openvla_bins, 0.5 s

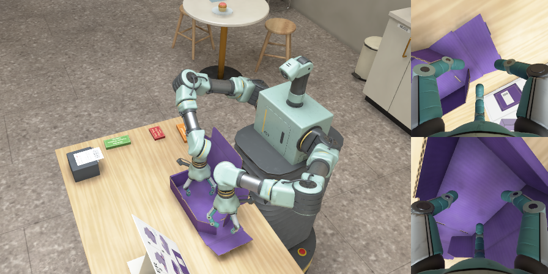R -25 212 1667, -1 73 69, 83 -37 41, 89, tips 0 -52 147, 45 26 147, -45 27 146. L 81 325 1478, 6 85 52, 48 43 -76, 60, tips 0 38 139, 33 -19 139, -33 -18 139. Base. Camera 2127, 4 -74 -67

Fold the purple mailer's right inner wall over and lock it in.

120 141 142 126 70 83 160 128 128 128 128 128 128 128 128 128 128 128 128 128 128 128 107 128 128 128 128 128 128 128 128 128 128 128 128
